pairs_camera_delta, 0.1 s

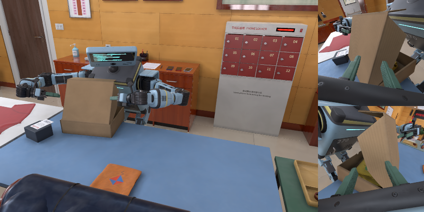R -675 -70 1495, 96 12 27, 28 -5 -96, 65. L -264 -42 1370, -80 0 60, 59 14 79, 49. Base. Camera 1536, 1 -91 -41

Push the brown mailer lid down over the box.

R: position x=+16 y=-14 z=-10 rotation rx=-0.3 ry=-0.8 rz=-0.7 grip=+15 | L: position x=+12 y=-15 z=+20 rotation rx=+0.4 ry=-2.3 rz=+0.1 grip=+31 | base forward=+0 left=+0 turn_left=+0.0
